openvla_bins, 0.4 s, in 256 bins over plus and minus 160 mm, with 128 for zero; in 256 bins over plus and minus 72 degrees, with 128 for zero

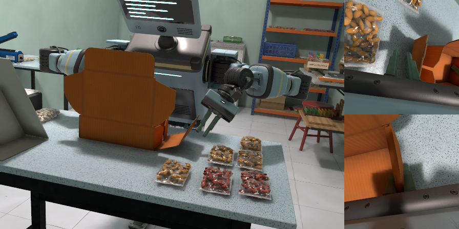R -281 39 1147, -21 95 -23, -96 -16 23, 9. L 94 51 1039, -57 80 -16, -82 -57 10, 14. Base. Camera 382, 8 -96 -26

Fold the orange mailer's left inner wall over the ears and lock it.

128 128 128 128 128 128 16 90 110 134 129 127 131 55 128 128 128
